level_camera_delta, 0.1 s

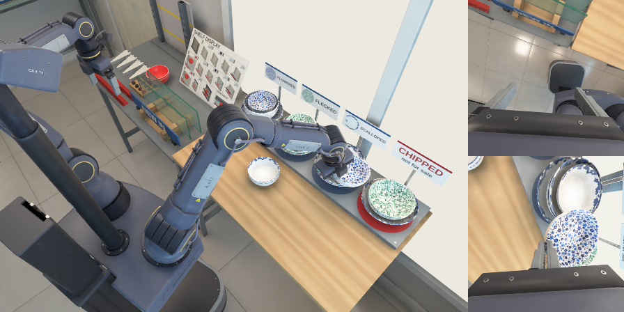R 294 892 625, 27 95 14, 85 -31 43, 3. L -491 701 906, 0 100 0, 83 0 -56, 110. Base. Camera 1084, -4 78 63, 100 5 0

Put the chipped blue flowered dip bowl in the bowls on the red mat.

R553499482501505499497 L500500500 B500500500
